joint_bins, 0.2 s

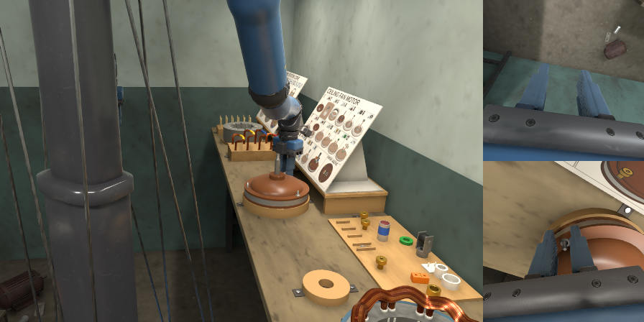R joints -13 32 47 0 -78 -154, 610 -92 65, 0 0 -100, -22 -98 0, 21. L joints 44 -7 125 1 -103 -2, 347 459 216, 19 18 -97, -67 74 0, 40. Torso joints 845. Base. Camera -521 -591 515, 81 49 -32, 52 -85 2

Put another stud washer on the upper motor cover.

128 124 144 128 116 128 75 128 128 128 128 128 128 108 128 128 128 128
